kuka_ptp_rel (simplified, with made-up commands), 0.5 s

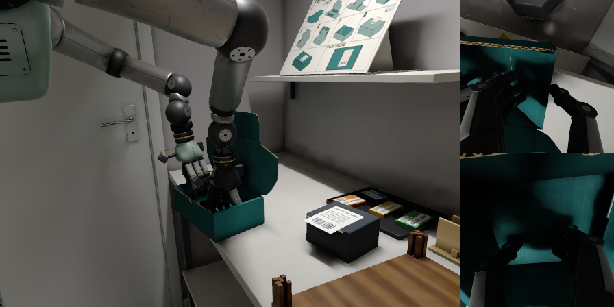R joints 76 1 -117 73 -60 -6 71, 485 24 800, 1 1 -100, -5 100 1, 49, tips 0 -34 145, 23 34 146, 0 33 147, -23 33 147. L joints 67 43 -97 107 -64 -24 61, 452 163 847, 9 -11 -99, -4 99 -12, 39, tips 0 29 145, 23 -34 147, 0 -27 146, -23 -26 147. Torso joints 832. Base. Camera 113 -671 1186, 47 84 -26, 86 -50 -6

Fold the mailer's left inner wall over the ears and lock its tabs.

R: PTP_REL {A1 -0.11, A2 -0.12, A3 -0.07, A4 -0.17, A5 0.07, A6 -0.02, A7 -0.02}
R: GRIP(54.5)
R: SET_thumb({thumb_x 0.0, thumb_y 0.9, thumb_z -1.4})
R: SET_index({index_x 0.0, index_y -1.2, index_z 0.0})
L: PTP_REL {A1 3.44, A2 -13.95, A3 -8.42, A4 -8.47, A5 -10.21, A6 -3.25, A7 12.90}
L: GRIP(24.9)
L: SET_thumb({thumb_x 0.0, thumb_y -3.0, thumb_z -1.9})
L: SET_index({index_x 0.0, index_y 1.1, index_z -0.9})
L: SET_middle({middle_x 0.0, middle_y -0.7, middle_z -0.1})
L: SET_ring({ring_x 0.0, ring_y 1.1, ring_z -0.5})
SET_torso({t1 1.1})
